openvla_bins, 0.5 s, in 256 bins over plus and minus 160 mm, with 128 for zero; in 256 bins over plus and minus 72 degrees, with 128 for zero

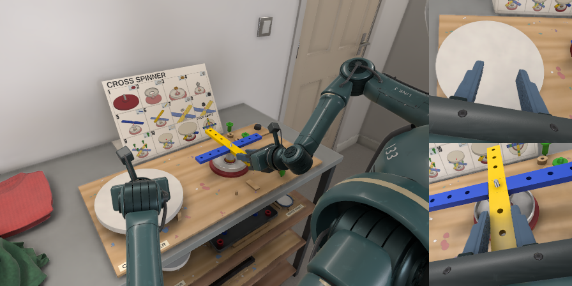R 97 38 856, -55 -2 83, 80 -30 52, 29. L -177 110 644, -26 7 96, 95 -14 27, 47. Base. Camera 588, 3 -84 -54

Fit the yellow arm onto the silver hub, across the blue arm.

128 128 128 128 128 128 103 128 128 128 128 128 128 108 128 128 128
